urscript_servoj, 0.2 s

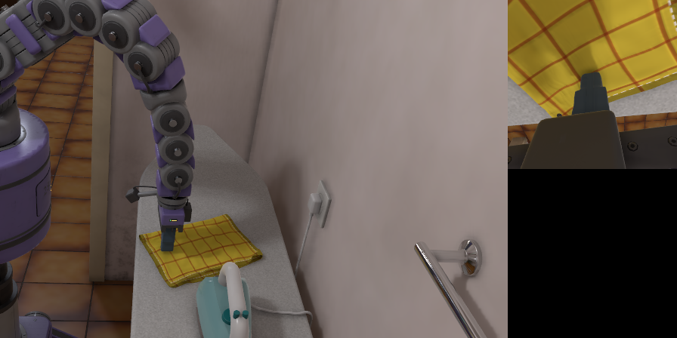R joints 14 16 8 28 -35 7 1, 462 -147 902, 0 -1 -100, 9 -100 1, 0. Torso joints 182. Base. Camera 387 -1196 1742, 20 85 -49, 98 -14 16
servoj([0.2401, 0.2845, 0.1466, 0.4924, -0.6104, 0.1157, 0.0238])
rq_move(255)
set_torso([0.182])
set_base([0.000, 0.000, 0.0000])

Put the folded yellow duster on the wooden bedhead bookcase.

servoj([0.2307, 0.2555, 0.1678, 0.4933, -0.6094, 0.1455, 0.0017])
rq_move(225)
set_base([0.000, 0.000, -0.0001])
